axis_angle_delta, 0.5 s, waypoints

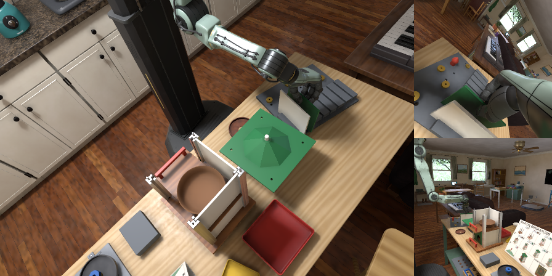R 583 57 142, 20 -7 -98, 38 92 1, 0, tips 20 46 149, 28 65 149, 7 65 149, -16 67 146. Base. Camera 770 -559 915, -43 31 -85, 78 60 -18

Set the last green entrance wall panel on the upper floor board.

position: 0.2 -0.2 5.4; rotation: 0.83 -0.56 -0.04 1.2; gripper: 0.0; thumb: 0.1 1.7 -0.7; index: -0.2 -1.1 -0.4; middle: -0.1 -1.0 -0.5; ring: 0.0 0.0 0.0
base: 0.0 0.0 0.0
